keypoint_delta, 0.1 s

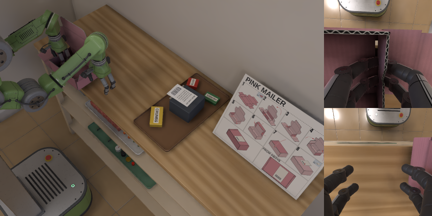R -269 1142 1002, -7 99 8, -71 -11 69, 82, tips 18 -50 147, 18 49 147, -18 48 146, -18 -45 147. L -501 1231 1232, 1 100 1, -72 0 70, 0, tips 18 8 146, 18 -4 143, -18 -3 144, -18 9 145. Base. Camera 2110, 0 80 60, 100 0 0

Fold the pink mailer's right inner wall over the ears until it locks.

R499498504505494493513507485t500503500i500496500m500496500r500501500 L499511499496500501503499495t500471482i500532478m500533476r500462474
